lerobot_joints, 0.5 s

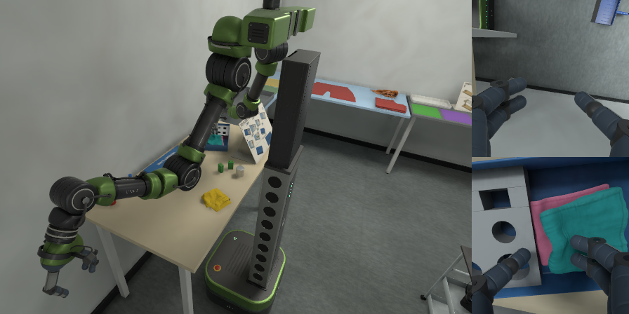R joints 27 15 64 -31 -51 -127, 519 -488 79, 0 1 -100, -41 91 1, 45, tips 0 -32 145, 12 31 147, -12 31 147. L joints 79 34 83 -10 -79 -166, 182 845 371, 0 0 -100, -8 100 0, 55, tips 0 37 146, 12 -36 147, -12 -35 147. Torso joints 818. Base. Camera -309 1025 1014, 33 -76 -56, -90 -43 6
{"right_j1.pos": 26.8, "right_j2.pos": 14.5, "right_j3.pos": 64.4, "right_j4.pos": -30.8, "right_j5.pos": -50.9, "right_j6.pos": -127.0, "right_grip.pos": 36, "right_thumb_x.pos": 0.0, "right_thumb_y.pos": -31.8, "right_thumb_z.pos": 145.3, "right_index_x.pos": 11.5, "right_index_y.pos": 30.9, "right_index_z.pos": 146.5, "right_middle_x.pos": -11.5, "right_middle_y.pos": 30.6, "right_middle_z.pos": 146.5, "left_j1.pos": 79.1, "left_j2.pos": 34.0, "left_j3.pos": 83.4, "left_j4.pos": -10.2, "left_j5.pos": -78.6, "left_j6.pos": -165.9, "left_grip.pos": 44, "left_thumb_x.pos": 0.0, "left_thumb_y.pos": 37.0, "left_thumb_z.pos": 145.5, "left_index_x.pos": 11.5, "left_index_y.pos": -35.6, "left_index_z.pos": 146.9, "left_middle_x.pos": -11.5, "left_middle_y.pos": -35.2, "left_middle_z.pos": 146.6, "t1.pos": 818.3, "forward.pos": 0.0, "left.pos": 0.0, "turn_left.pos": 0.0}

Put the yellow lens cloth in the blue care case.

{"right_j1.pos": 26.7, "right_j2.pos": 13.7, "right_j3.pos": 67.1, "right_j4.pos": -30.5, "right_j5.pos": -52.4, "right_j6.pos": -127.9, "right_grip.pos": 36, "right_thumb_x.pos": 0.0, "right_thumb_y.pos": -31.6, "right_thumb_z.pos": 145.2, "right_index_x.pos": 11.5, "right_index_y.pos": 30.8, "right_index_z.pos": 146.6, "right_middle_x.pos": -11.5, "right_middle_y.pos": 30.5, "right_middle_z.pos": 146.6, "left_j1.pos": 79.1, "left_j2.pos": 34.0, "left_j3.pos": 83.4, "left_j4.pos": -10.2, "left_j5.pos": -78.6, "left_j6.pos": -165.9, "left_grip.pos": 44, "left_thumb_x.pos": 0.0, "left_thumb_y.pos": 37.8, "left_thumb_z.pos": 145.2, "left_index_x.pos": 11.5, "left_index_y.pos": -35.5, "left_index_z.pos": 146.9, "left_middle_x.pos": -11.5, "left_middle_y.pos": -35.5, "left_middle_z.pos": 146.7, "t1.pos": 818.3, "forward.pos": 0.0, "left.pos": 0.1, "turn_left.pos": 0.0}
